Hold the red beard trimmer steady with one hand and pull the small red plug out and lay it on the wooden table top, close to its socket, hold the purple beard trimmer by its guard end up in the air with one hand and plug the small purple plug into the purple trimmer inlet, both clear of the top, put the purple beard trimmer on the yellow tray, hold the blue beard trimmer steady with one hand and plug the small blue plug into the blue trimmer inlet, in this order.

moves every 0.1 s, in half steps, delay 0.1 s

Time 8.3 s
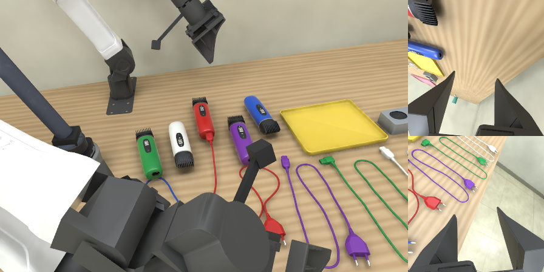C539 R528592310575564519560446441075 L500594461565576495489515598075

hold
R497502508494490498500 L500502490502512501500
R492504524484474498500 L499504474504530501500
R487506540471456496500 L498506456509550502500
R482506557463442492500 L496506442510568500495
R478506566459432492500 L495508434510578500500
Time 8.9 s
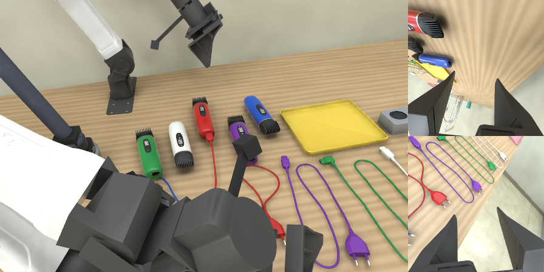C539 R527593315572565524568440458075 L499595456563577486507512599075

R475508566459430492500 L493508432510582497494
R475510566458430489500 L493506430508584493500
R475512564460428487495 L492504431506582489494
R475512564461428486500 L490506430502582487500
R475510564462428484494 L488508429499582484497
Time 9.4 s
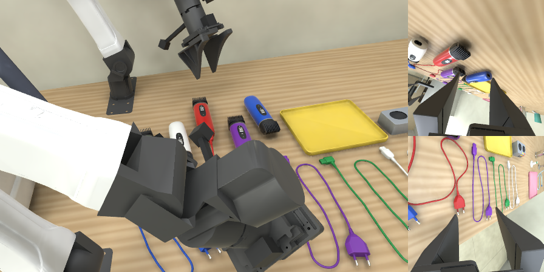C539 R521596331559570539567430524070 L498597439545577454569503572058

R472508564465426484500 L489508432495578484500
R472508561467426480493 L490506433493572482500
R473510560468428479500 L493508440494554485500
R474512561470426477494 L496514449496534492500
R477512560471426478500 L498514466498516496500
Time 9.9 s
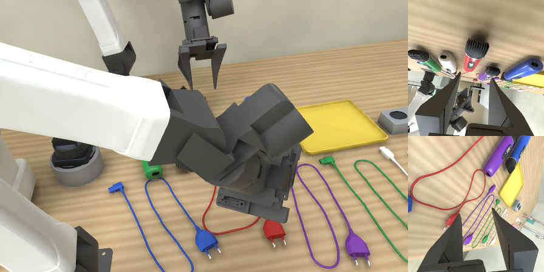C539 R514598348541576551517439578051 L496600421518570430598491516055

R477510560471426478494 L498510483
R474510561475424476500
R473510562478422476494
R474512561479424474500
R476512559481424476494
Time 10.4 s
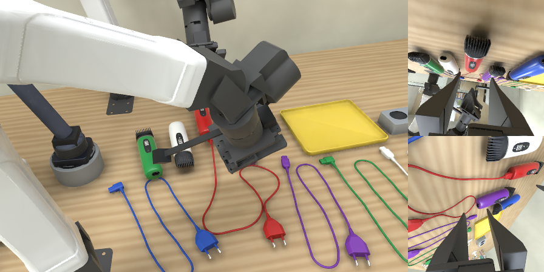C539 R508600364522581555452460578039 L496601418516569429599489512055

R476512559482424474500
R476512559484424475500
R474510561486422475500
R477510560489422474500
R478510559491424476500
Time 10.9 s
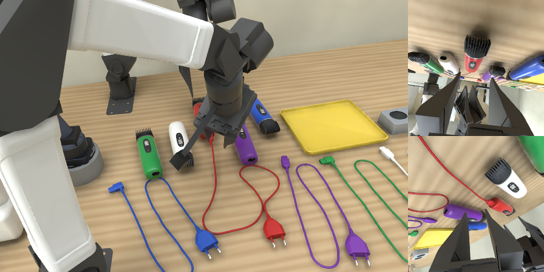C539 R502603379504585552407485532033 L496601418516569429599489512055

R477512558491430478500
R480516553492446484500
R484520545496466489500
R490518530496484495500
hold
